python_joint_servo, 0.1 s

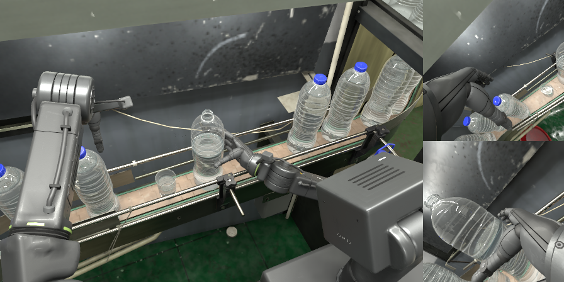R joints 37 26 -54 115 -11 -36 148, 539 59 1070, 31 95 6, 95 -31 -6, 81, tips 13 -26 93, 17 105 94, 3 105 95, -11 105 92, -25 102 74. L joints -6 134 28 91 123 -68 22, 487 330 1312, 0 0 -100, -100 0 0, 81, tips 13 10 103, 18 -89 104, 3 -90 105, -11 -90 102, -24 -88 86. Torso joints 724. Camera -32 289 1842, 59 -24 -77, -37 -93 0
right.servo_j([0.639, 0.448, -0.944, 2.012, -0.201, -0.633, 2.581])
right.gripper.move(0.081)
right.move_thumb(0.013, -0.026, 0.093)
right.move_index(0.017, 0.105, 0.094)
right.move_middle(0.003, 0.105, 0.095)
right.move_ring(-0.011, 0.105, 0.092)
right.move_little(-0.025, 0.102, 0.074)
left.servo_j([-0.100, 2.346, 0.482, 1.596, 2.146, -1.190, 0.379])
left.gripper.move(0.081)
left.move_thumb(0.013, 0.010, 0.103)
left.move_index(0.018, -0.089, 0.104)
left.move_middle(0.003, -0.090, 0.105)
left.move_ring(-0.011, -0.090, 0.102)
left.move_little(-0.024, -0.088, 0.086)
torso.move(0.724)

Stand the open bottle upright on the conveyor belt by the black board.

right.servo_j([0.673, 0.554, -0.951, 2.116, -0.150, -0.690, 2.564])
right.move_index(0.017, 0.104, 0.094)
right.move_ring(-0.010, 0.105, 0.093)
right.move_little(-0.024, 0.101, 0.074)
left.servo_j([-0.101, 2.347, 0.483, 1.593, 2.147, -1.192, 0.377])
